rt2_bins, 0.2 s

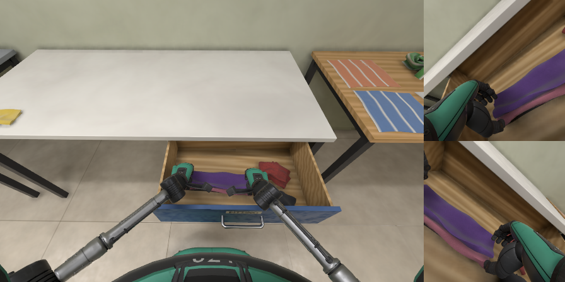R 404 -150 676, 6 0 -100, 100 -5 6, 46, tips 15 16 124, 21 77 125, 4 78 126, -13 78 122, -27 79 109. L 428 94 674, 7 0 -100, -100 5 -7, 47, tips 15 -16 124, 21 -77 125, 4 -78 125, -13 -77 122, -28 -80 109. Base. Head 0 49. Camera 104 0 1359, 61 0 -79, 0 -100 0

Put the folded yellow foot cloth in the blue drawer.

0 129 128 137 128 130 130 131 128 128 128 128 128 128 128 128 128 128 128 128 128 128 128 129 128 136 128 132 130 131 128 128 128 128 128 128 128 128 128 128 128 128 128 128 128 128 128 128 128 128
